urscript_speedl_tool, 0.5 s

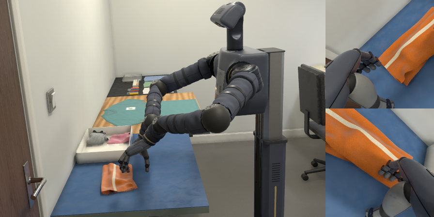R -155 726 1675, 13 99 -2, -99 13 -10, 76, tips 15 2 125, 21 92 125, 4 93 125, -13 93 122, -28 94 107. L -146 646 1481, -7 100 1, 99 7 -8, 76, tips 15 -2 125, 21 -92 125, 4 -93 125, -12 -93 121, -28 -94 108. Base. Camera 748, -1 26 97, 100 6 0

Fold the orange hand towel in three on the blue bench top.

speedl(in_tool([0.011, -0.056, 0.007, 0.00, 0.00, 0.00]), a=5) # right
rq_move(53) # right
set_thumb([0.000, 0.000, 0.000]) # right
set_index([0.000, 0.000, 0.000]) # right
set_middle([0.002, -0.001, 0.001]) # right
set_ring([0.000, 0.000, 0.000]) # right
set_little([0.000, 0.000, 0.000]) # right
speedl(in_tool([0.000, 0.000, 0.000, 0.00, 0.00, 0.00]), a=5) # left
rq_move(54) # left
set_thumb([0.000, 0.000, 0.000]) # left
set_index([0.000, 0.000, 0.000]) # left
set_middle([0.000, 0.000, 0.000]) # left
set_ring([0.000, 0.000, 0.000]) # left
set_little([0.000, 0.000, 0.000]) # left
set_base([0.000, 0.000, 0.000])
